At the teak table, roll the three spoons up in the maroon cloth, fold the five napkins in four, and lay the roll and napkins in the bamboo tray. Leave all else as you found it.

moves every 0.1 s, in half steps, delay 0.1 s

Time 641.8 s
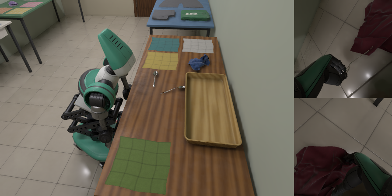C542 R455908464522580556496558418096t515488623i521606624m504606625r488607621l473602603e419776470 L477897540468589533411460522000t517458623i522445625m504446625r488444621l472448609e453773575

R508498525504498498500
R508498525504498498500
R510498524504498498500
R510498524
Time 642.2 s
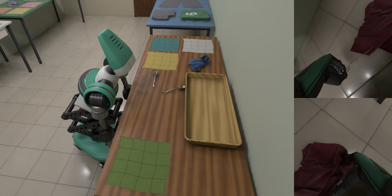C542 R457908469522579558498560420096t515488623i521606624m504606625r488607621l473602603e419776471 L477897540468589533411460522000t517458623i522445625m504446625r488444621l472448609e453773575

R508498520504500498500
R507498519
R506498511502498499500
R506498511
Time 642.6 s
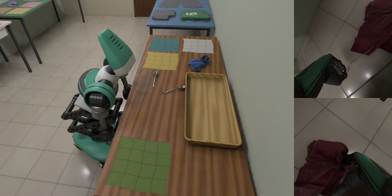C542 R459908473522577559499561421096t515488623i521606624m504606625r488607621l473602603e419777473 L477897540468589533411460522000t517458623i522445625m504446625r488444621l472448609e453773575

hold
hold
R498500501
hold
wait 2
